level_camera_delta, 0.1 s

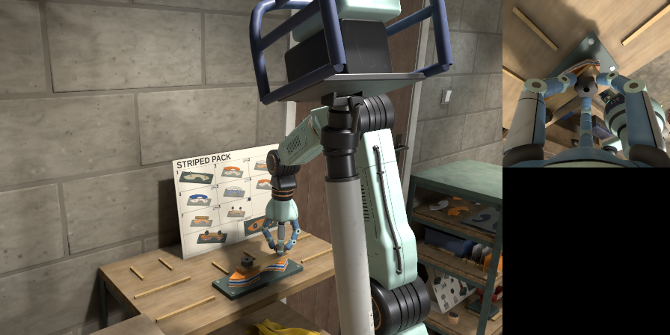R 96 554 1129, 1 100 -1, 84 -1 -55, 35, tips 0 -25 146, 21 13 146, -23 13 146. Base. Camera 1480, 1 27 96, 100 -2 0

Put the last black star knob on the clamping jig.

R501500499500443500502t500498500i501500500m501501500 B500500500
